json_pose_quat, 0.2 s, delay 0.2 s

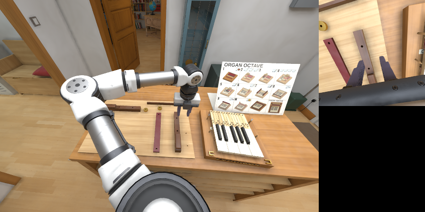R 647 -90 1008, 1 -1 -100, -1 -100 1, 37. Base. Camera 250 6 1459, 70 5 -71, 7 -100 0
{"arm": {"position": [0.647, -0.090, 1.008], "rotation": [0.005, 1.000, -0.003, 0.005], "gripper": 0.037}, "base": [0.000, 0.000, 0.000]}

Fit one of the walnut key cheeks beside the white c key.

{"arm": {"position": [0.652, -0.065, 0.972], "rotation": [0.001, 1.000, 0.001, 0.004]}}
